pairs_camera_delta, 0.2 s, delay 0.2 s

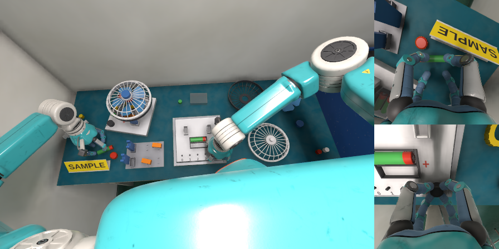R 113 108 661, 1 38 92, 75 61 -27, 19, tips 0 -16 121, 17 0 121, 0 17 121, -16 0 121. L -347 87 669, 12 57 81, -35 79 -51, 41, tips 0 27 123, 27 0 123, 0 -27 123, -27 0 123. Base. Camera 694, -2 -38 -93

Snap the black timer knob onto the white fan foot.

R: position x=+1 y=+1 z=+1 rotation rx=-0.1 ry=+0.1 rz=+0.1 grip=+4 thumb thumb_x=+0 thumb_y=-3 thumb_z=+0 index index_x=+3 index_y=+0 index_z=+0 middle middle_x=+0 middle_y=+2 middle_z=+1 ring ring_x=-3 ring_y=+0 ring_z=+0 | L: position x=+2 y=+12 z=+19 rotation rx=+0.4 ry=+0.0 rz=+0.5 grip=+1 thumb thumb_x=+0 thumb_y=+0 thumb_z=+0 index index_x=+0 index_y=+0 index_z=+0 middle middle_x=+0 middle_y=+0 middle_z=+0 ring ring_x=+0 ring_y=+0 ring_z=+0
